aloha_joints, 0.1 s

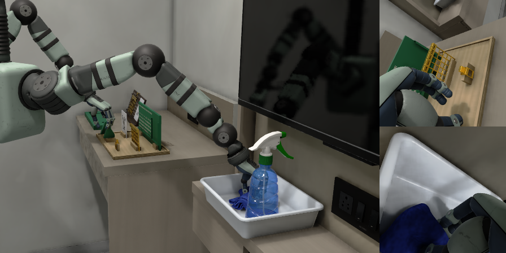R joints 138 54 -40 74 5 -6 5, 334 -742 -3, 0 3 -100, 32 -95 -2, 14, tips 12 13 105, 18 40 105, 2 40 106, -11 39 103. L joints 145 -10 26 117 -19 4 -42, 409 -74 85, 6 -5 -100, -34 94 -6, 24, tips 12 -21 104, 20 -58 105, 5 -58 105, -8 -34 55. Torso joints 614. Base. Camera -757 -1220 507, 81 53 -25, 55 -84 2
[2.525, -0.176, 0.448, 2.037, -0.336, 0.073, -0.734, 0.30, 0.012, -0.021, 0.104, 0.020, -0.058, 0.105, 0.005, -0.058, 0.105, -0.008, -0.034, 0.055, 2.400, 0.944, -0.697, 1.288, 0.094, -0.109, 0.096, 0.18, 0.012, 0.013, 0.105, 0.018, 0.040, 0.105, 0.002, 0.040, 0.106, -0.011, 0.039, 0.103, 0.614, 0.000, 0.000, 0.000]

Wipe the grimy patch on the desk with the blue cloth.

[2.441, -0.203, 0.429, 2.020, -0.336, 0.137, -0.764, 0.30, 0.012, -0.021, 0.104, 0.020, -0.057, 0.105, 0.005, -0.058, 0.105, -0.008, -0.034, 0.055, 2.395, 0.947, -0.693, 1.288, 0.094, -0.104, 0.096, 0.00, 0.015, 0.043, 0.098, 0.016, 0.027, 0.099, 0.004, 0.032, 0.102, -0.010, 0.038, 0.102, 0.614, 0.000, 0.000, 0.000]
